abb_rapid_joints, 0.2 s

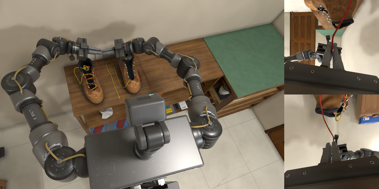R joints 73 19 -79 67 -27 28 50, 667 54 298, 12 96 -26, -98 8 -18, 4. L joints 85 29 -94 65 -30 48 49, 667 81 314, -1 -92 -39, 98 -8 17, 8. Torso joints 840. Base. Camera -26 91 1196, 39 -19 -90, -24 -97 10
T_ROB_R: MoveAbsJ [72.6,18.7,-78.7,67.4,-26.5,27.7,50.4], vmax, fine, tool0;
T_ROB_R: g_MoveTo 4.5;
T_ROB_L: MoveAbsJ [85.4,29.3,-94.4,65.0,-29.7,48.1,48.9], vmax, fine, tool0;
T_ROB_L: g_MoveTo 7.9;
Set_torso [840.3];
Set_base [0.0,0.0,0.0];

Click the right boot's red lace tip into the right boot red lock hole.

T_ROB_R: g_MoveTo 0.4;
T_ROB_L: MoveAbsJ [85.4,29.2,-94.4,64.9,-29.7,48.2,48.9], vmax, fine, tool0;
T_ROB_L: g_MoveTo 0.0;
